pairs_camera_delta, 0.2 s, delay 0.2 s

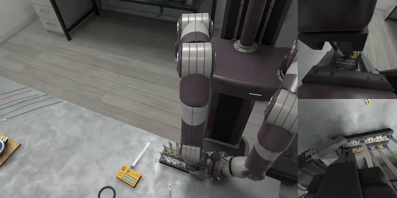R 175 245 873, 21 42 88, -91 -25 33, 10. L 187 258 884, -70 15 70, 40 -73 56, 70. Base. Camera 1685, -10 -64 -76

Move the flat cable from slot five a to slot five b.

R: position x=+2 y=+3 z=+3 grip=-10 | L: position x=+1 y=+4 z=+7 rotation rx=-0.3 ry=+0.9 rz=-0.6 grip=-10 | base forward=+0 left=+0 turn_left=+0.0
